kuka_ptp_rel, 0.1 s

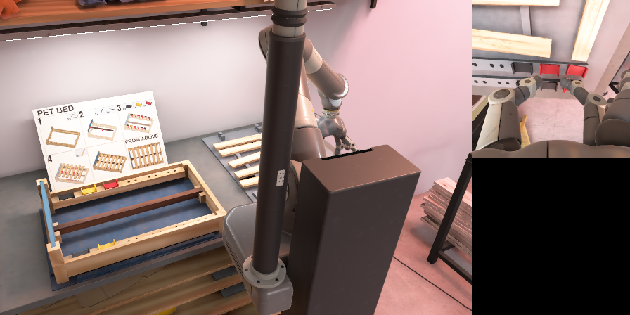R joints 7 51 -43 96 18 63 5, 487 -354 86, -12 -1 -99, 10 -100 -1, 33, tips 0 -29 176, 30 124 157, 0 27 178, -30 124 157. Torso joints 837. Base. Camera -590 444 919, 78 -32 -54, -36 -93 3

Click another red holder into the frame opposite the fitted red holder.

PTP_REL {A1 0.27, A2 0.57, A3 0.36, A4 -0.07, A5 0.54, A6 -0.58, A7 0.00}
GRIP(34.0)
